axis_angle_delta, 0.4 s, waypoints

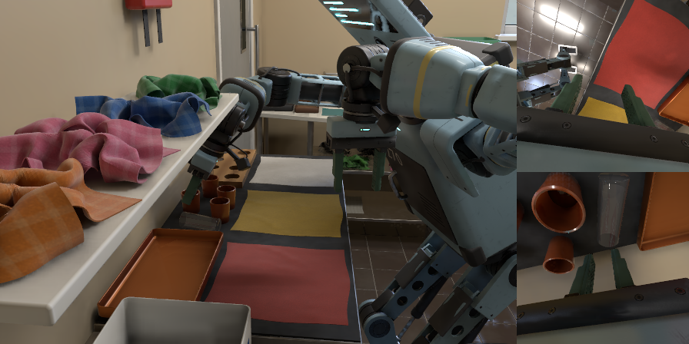R 643 19 73, 43 -5 -90, 24 97 6, 25. L 345 292 188, 0 1 -100, 100 -9 0, 59. Base. Camera 645 1041 498, -15 -93 -34, -99 16 -1

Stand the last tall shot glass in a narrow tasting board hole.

right position: -0.6 0.7 0.2; rotation: 0.40 0.70 -0.60 7.9; gripper: 3.7
left position: 0.0 0.0 0.0
base: 0.0 0.0 0.0
